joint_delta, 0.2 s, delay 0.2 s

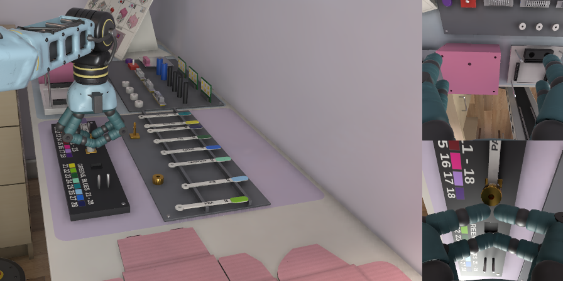R joints 37 65 -55 125 65 -89 51, 368 -252 813, 0 0 -100, 100 5 0, 2, tips 19 -10 107, 19 9 106, -19 5 107, -19 -4 107. L joints 106 51 -95 94 -80 97 -47, 497 242 1024, 0 0 -100, 0 -100 0, 112, tips 19 66 131, 19 -66 131, -19 -66 131, -19 66 131. Torso joints 664. Base. Camera 245 -1045 1216, 38 82 -43, 92 -38 8

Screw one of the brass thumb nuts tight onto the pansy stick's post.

R465480527519478478857498t500515490i500483487m500481482r500519481 L498500499494499499494500 B500500500
